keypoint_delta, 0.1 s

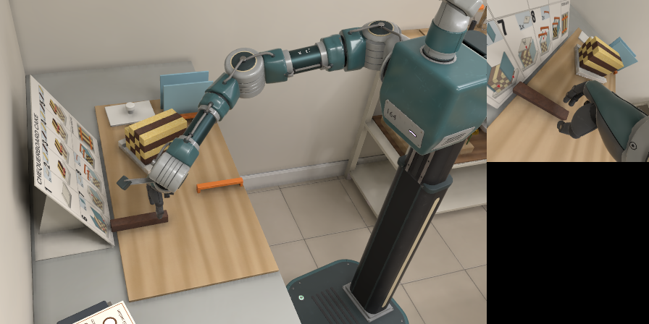R -125 1056 929, 3 99 -10, -30 10 95, 40, tips 15 19 124, 24 74 125, 6 74 125, -10 40 66, -21 39 60. Base. Camera 1128, 7 68 73, 100 -10 0

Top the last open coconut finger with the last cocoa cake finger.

R501504501497500504499499495t500501500r500500500l500500500 B500500500
